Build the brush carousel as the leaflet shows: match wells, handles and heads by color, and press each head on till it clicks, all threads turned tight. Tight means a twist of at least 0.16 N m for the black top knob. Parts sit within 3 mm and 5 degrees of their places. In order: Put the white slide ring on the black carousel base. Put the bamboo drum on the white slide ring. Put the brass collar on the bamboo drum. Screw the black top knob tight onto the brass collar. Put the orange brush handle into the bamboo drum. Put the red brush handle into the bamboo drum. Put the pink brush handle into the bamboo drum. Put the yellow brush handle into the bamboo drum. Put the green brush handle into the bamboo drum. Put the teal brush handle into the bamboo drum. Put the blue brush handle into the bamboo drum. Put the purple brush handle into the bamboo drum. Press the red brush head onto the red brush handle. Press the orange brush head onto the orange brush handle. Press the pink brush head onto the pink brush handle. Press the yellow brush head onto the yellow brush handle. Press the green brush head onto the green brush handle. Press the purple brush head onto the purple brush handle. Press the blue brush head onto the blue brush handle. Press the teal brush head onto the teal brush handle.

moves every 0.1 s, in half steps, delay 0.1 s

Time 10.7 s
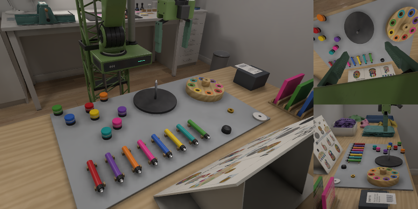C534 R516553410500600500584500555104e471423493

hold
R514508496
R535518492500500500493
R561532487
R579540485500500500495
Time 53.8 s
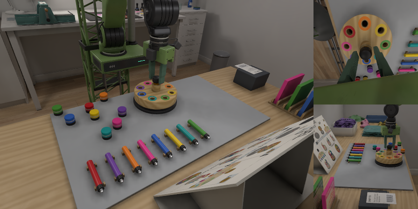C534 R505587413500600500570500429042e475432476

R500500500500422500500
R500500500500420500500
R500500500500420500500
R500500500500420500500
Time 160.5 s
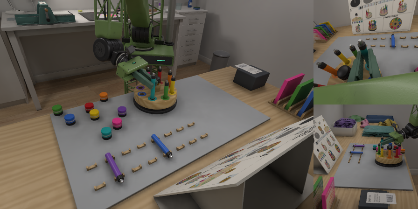C534 R506583394576531443440500420014e464454469

R500522500
R500520500
R498516500
R498510500
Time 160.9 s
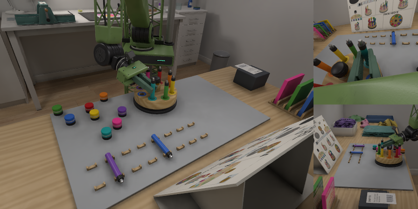C534 R506587394576531443440500420014e464458465

R500508500
R500508500
R500506500
R500504500
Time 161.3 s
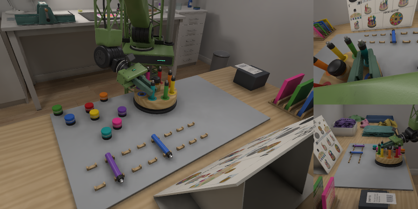C534 R506589394576531443440500420014e463459463

hold
hold
R500500500500500500511
hold
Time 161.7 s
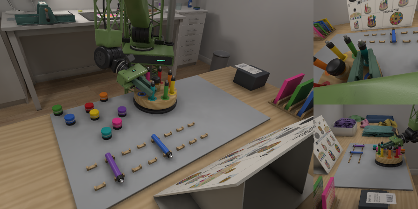C534 R506590394576531443440500420014e463460463

hold
hold
hold
hold
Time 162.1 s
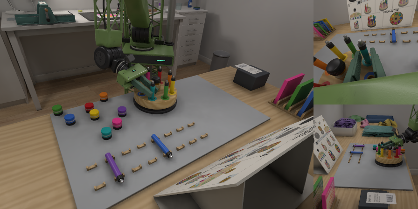C534 R506590394576531443440500420025e463460463

hold
hold
hold
R493480507
R485460512
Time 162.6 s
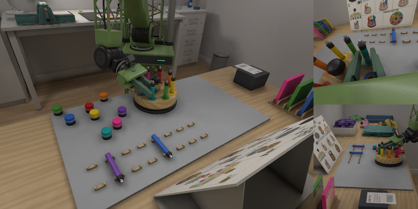C534 R506590394576531443440500420025e463460463

R480444516
R479442512502500502500
R490438503507500505500
R505444489513502513500
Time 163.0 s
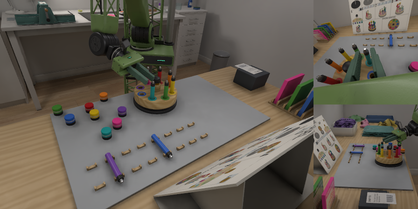C534 R502577397575532443439500420025e462451473

R519470474520506518500
R528496465523506522503
R530512458527506525500
R528508461527508525500
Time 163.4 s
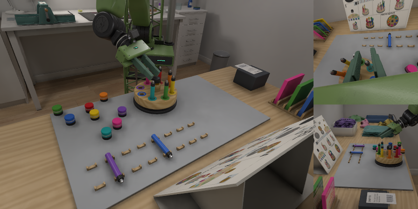C534 R506573390568551447437504423028e469442484

R526508461525508525500
R524510461525506525500
R518506464523506524500
R515504468520506520500
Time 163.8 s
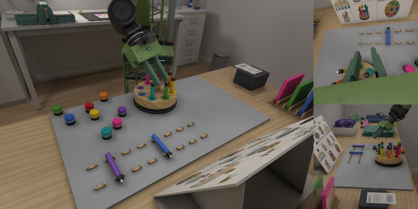C534 R512574382554572457432507427028e479441485

R511506471520506518500
R509506471520506518500
R509504473518506518500
R507504473518504518503
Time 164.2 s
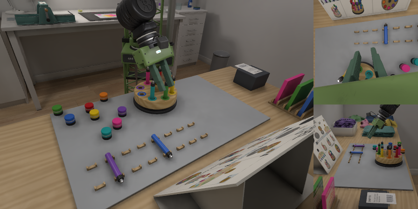C534 R514575375541585467428508431028e485443481

R507504469520504518500
R506506463522506520500
R502506462525508523500
R499504460525508525500
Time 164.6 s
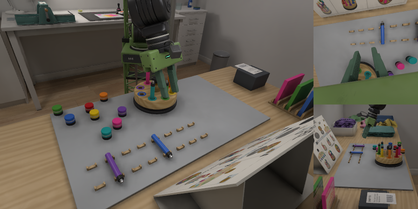C534 R516576369529593478425508434031e490448475

R497504458525506525500
R495502458527506525500
R493502457527508525500
R491502455527508525500
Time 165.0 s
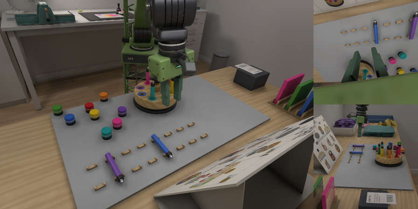C534 R515576358507600499420506441031e497459463

R491504457527506525503
R491510457527506523500
R492532463522504520500
R493572473516502514500
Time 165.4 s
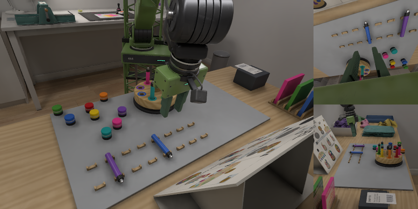C534 R513578349490598519416502446034e502478447

R496594484511502509500
R497594494507502505500
R496574500
R496550504
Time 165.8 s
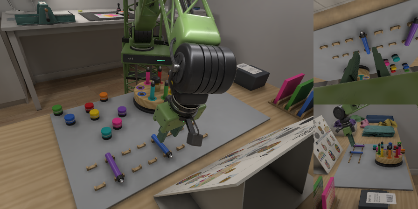C534 R512597346484595526415500447034e505494436

R496526504
R498512504
R500506500
hold
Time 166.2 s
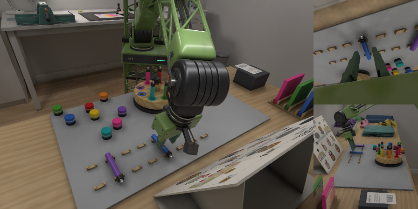C534 R511602346484595526415500447034e505497435

hold
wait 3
R497516506500500502497
R493534511500500502494
R493540511
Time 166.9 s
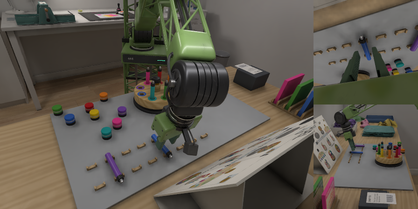C534 R511604347484595526415500447031e505497435

R495534509
R497518506
hold
hold
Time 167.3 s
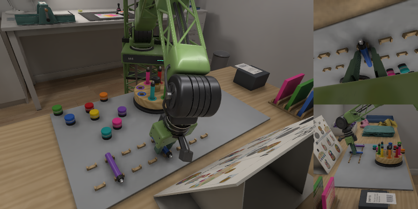C534 R510611349483595526415500447028e505498434

R500500500500500500472
hold
hold
hold
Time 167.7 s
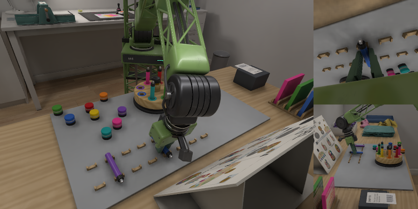C534 R509611349483595526415500447019e505498434

hold
hold
R500476500
R500454504498500496500
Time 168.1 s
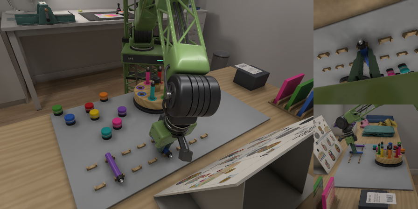C534 R509611349483595526415500447014e505498434

R496448519487498489500
R491456531478496482500
R488458540471496479500
R490462539471498477500
